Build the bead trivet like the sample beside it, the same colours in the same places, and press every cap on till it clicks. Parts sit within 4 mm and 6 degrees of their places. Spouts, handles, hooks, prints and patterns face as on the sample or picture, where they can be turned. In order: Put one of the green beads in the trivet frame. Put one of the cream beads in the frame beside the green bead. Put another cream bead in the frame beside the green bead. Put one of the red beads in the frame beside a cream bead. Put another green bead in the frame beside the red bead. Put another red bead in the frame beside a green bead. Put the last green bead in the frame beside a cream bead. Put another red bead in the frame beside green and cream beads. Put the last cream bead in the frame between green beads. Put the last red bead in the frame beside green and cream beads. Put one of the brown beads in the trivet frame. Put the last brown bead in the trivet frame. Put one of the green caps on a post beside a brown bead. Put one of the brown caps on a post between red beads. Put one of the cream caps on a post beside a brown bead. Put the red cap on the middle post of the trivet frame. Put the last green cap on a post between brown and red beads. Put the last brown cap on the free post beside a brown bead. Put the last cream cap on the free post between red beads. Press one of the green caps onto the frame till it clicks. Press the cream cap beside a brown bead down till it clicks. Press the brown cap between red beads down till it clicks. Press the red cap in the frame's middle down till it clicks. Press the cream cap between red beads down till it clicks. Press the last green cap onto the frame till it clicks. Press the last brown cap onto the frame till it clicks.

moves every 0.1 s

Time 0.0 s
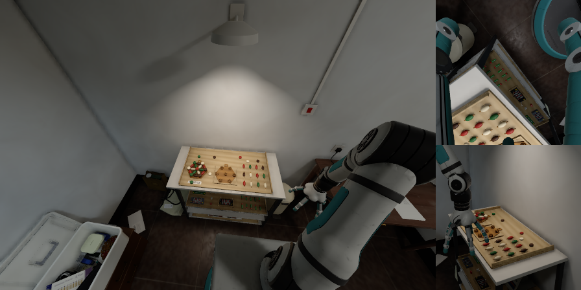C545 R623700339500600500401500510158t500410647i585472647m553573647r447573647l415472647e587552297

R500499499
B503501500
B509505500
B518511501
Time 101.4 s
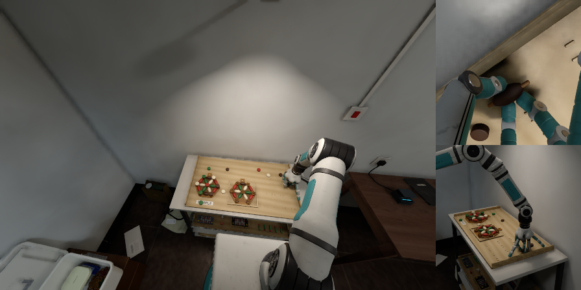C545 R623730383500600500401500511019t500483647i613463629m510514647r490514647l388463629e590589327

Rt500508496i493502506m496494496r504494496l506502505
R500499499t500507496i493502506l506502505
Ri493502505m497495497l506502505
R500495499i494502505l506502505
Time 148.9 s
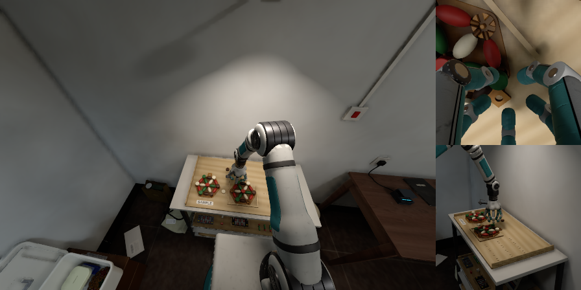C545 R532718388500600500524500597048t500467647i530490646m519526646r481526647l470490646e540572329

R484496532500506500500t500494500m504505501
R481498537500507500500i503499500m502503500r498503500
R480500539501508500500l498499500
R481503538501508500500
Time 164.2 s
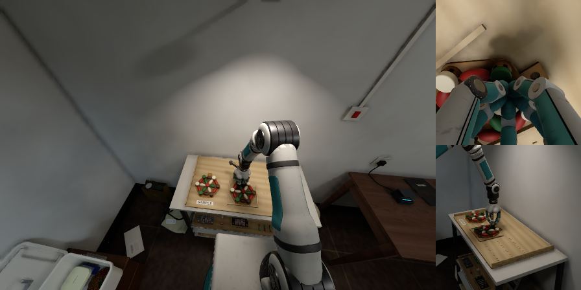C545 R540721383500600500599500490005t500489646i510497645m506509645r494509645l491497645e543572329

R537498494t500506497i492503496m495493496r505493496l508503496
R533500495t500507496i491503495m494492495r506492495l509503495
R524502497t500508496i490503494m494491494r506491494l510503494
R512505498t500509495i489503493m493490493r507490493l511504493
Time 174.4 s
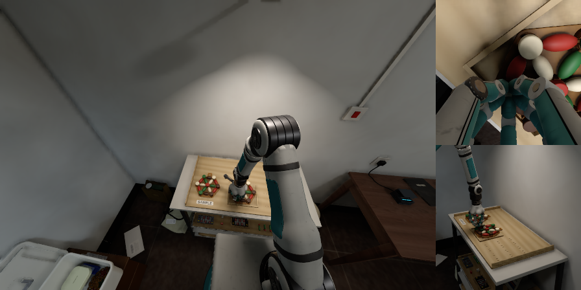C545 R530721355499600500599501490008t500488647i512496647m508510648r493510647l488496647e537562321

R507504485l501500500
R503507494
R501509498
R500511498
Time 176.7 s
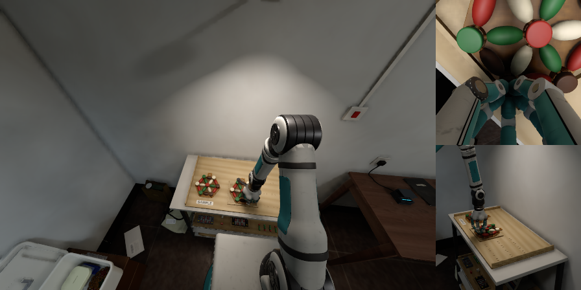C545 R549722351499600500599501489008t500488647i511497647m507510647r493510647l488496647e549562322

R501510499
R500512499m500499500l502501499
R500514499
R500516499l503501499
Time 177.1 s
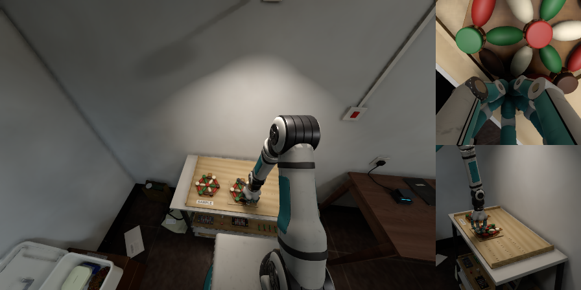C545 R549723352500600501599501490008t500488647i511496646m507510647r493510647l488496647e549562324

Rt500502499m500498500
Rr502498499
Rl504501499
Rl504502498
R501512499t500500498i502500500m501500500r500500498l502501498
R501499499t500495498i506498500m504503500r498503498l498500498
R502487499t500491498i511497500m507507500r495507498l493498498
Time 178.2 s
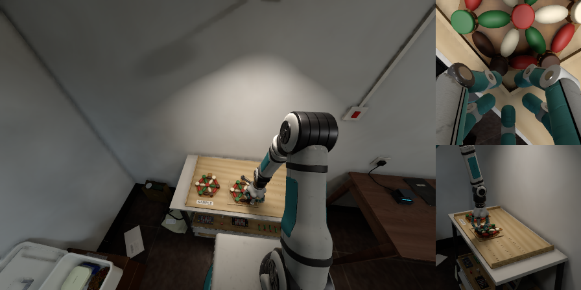C545 R554715351500600500599501490034t500474646i524492646m515520646r486520646l477493646e554556316

R542478498t500489500i511497500m506509500r493510500l489496500
R544475498r495507500l492497500
R542475498
R537479498t500499500i502499500
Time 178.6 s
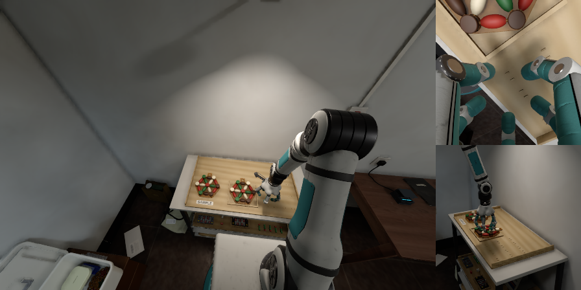C545 R574704350499600500599501489059t500462646i536489646m522530646r478530646l465488646e563550308

R528484499
R518489499
R508495499
hold
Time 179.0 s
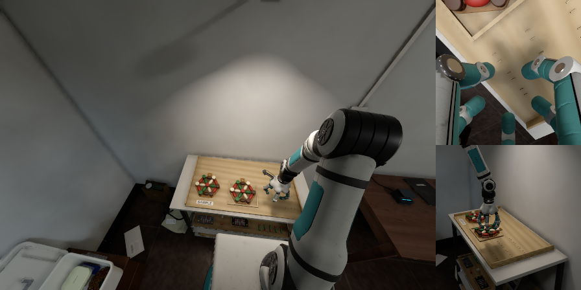C545 R582699350499600500599501490059t500462646i536488646m522530646r478531646l464488647e566548304

hold
hold
hold
hold
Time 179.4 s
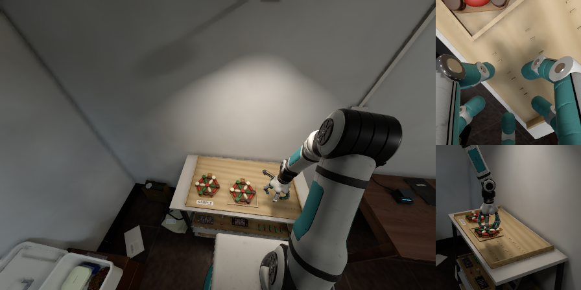C545 R582700350500600500599501489060t500462646i536488646m522530646r478531646l464488647e566548304

hold
hold
hold
hold
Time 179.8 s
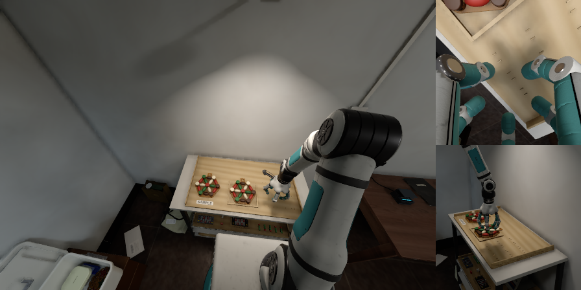C545 R582700350500600500599500489060t500462646i536488646m522530646r478531646l464488647e566548304

done
